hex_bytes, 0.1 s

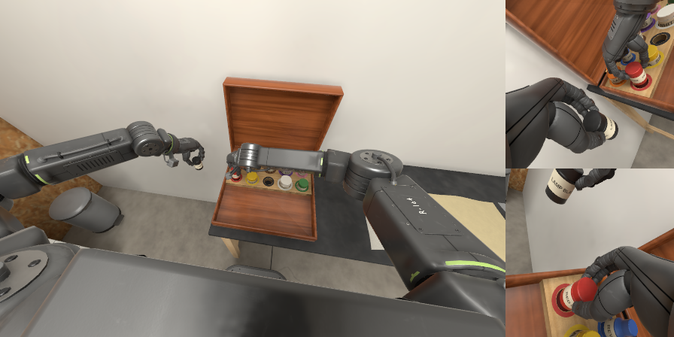R -69 559 381, 0 100 0, -56 0 83, 27, tips 14 17 105, 20 57 105, 6 56 105, -9 36 47, -18 35 43. L -204 486 375, 0 100 0, -62 0 -79, 23, tips 12 -20 104, 20 -55 106, 6 -55 105, -9 -36 47, -18 -35 42. Base. Head 8 55. Camera 1479, 0 82 57, 100 0 0

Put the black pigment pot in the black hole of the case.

800801812800800800D7F800800800800800800800800800800800800800800800800800800800800800E6D800800800800800800800800800800800800800800800800800800800800
